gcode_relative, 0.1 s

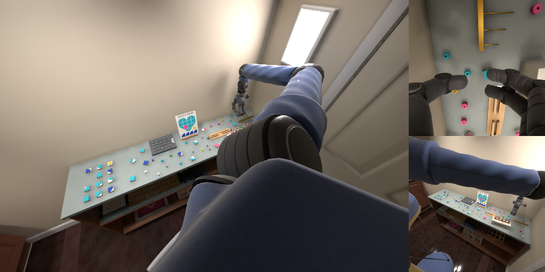R 352 -1034 106, -1 2 -100, -81 59 1, 28, tips 0 -26 159, 15 24 160, -15 24 160. Base. Head -58 48. Camera 93 -81 878, 35 -56 -75, -85 -52 0

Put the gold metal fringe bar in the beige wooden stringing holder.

G91 G1 X-7.7 Y-9.6 Z-5.2 A0.2 B-0.1 C0.5 S27.6
